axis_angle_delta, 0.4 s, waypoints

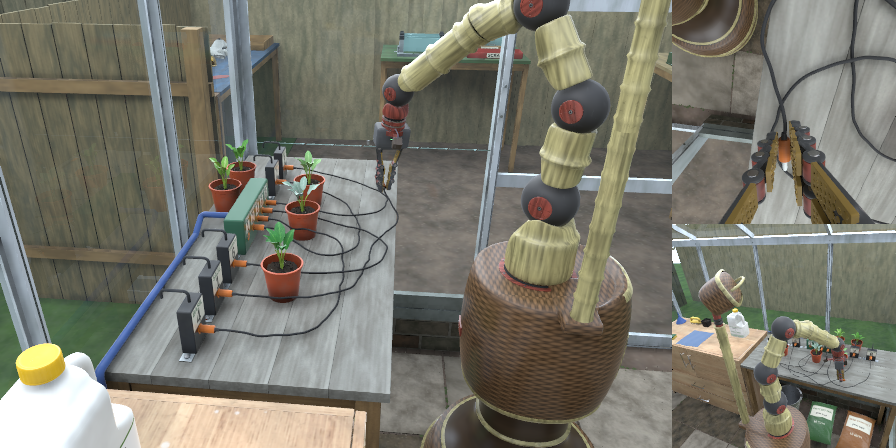R 429 -260 64, 10 -11 -99, 96 27 7, 13. Base. Camera 343 1241 691, 13 -88 -45, -99 -15 0

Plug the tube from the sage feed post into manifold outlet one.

position: 3.7 10.5 1.5; rotation: -0.21 -0.45 0.87 25.5; gripper: 0.0
base: 0.0 0.0 0.0
